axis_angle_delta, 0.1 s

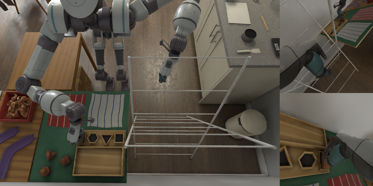R 778 -87 67, 0 0 -100, 90 -44 0, 1, tips 26 50 151, 29 66 151, 5 78 155. L 396 456 192, 0 0 -100, -93 38 -1, 28, tips 21 -24 153, 22 -91 154, 8 -54 93. Base. Camera 924 312 1210, -37 -1 -93, -1 100 -1

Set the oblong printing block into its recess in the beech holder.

right position: -0.2 -0.2 -0.3; rotation: -0.56 0.73 -0.39 0.4; gripper: 0.0; thumb: -0.4 0.0 0.0; index: 0.0 0.4 0.1; middle: 0.1 -0.6 -0.2
left position: 0.0 0.0 0.0; gripper: 2.8; thumb: 0.0 0.0 0.0; index: -0.1 0.0 0.0; middle: 0.0 0.0 0.0
base: 0.0 0.0 0.0
